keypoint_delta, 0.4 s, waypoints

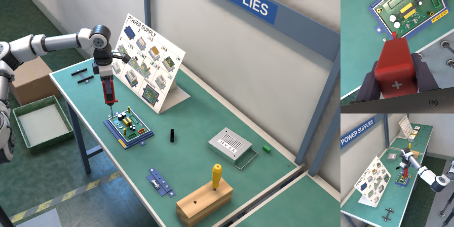R -241 890 1064, 0 100 -1, 23 -1 -97, 42. Base. Camera 1094, 0 70 72, 100 0 0

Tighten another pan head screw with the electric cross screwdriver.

R499506499503501491498501510
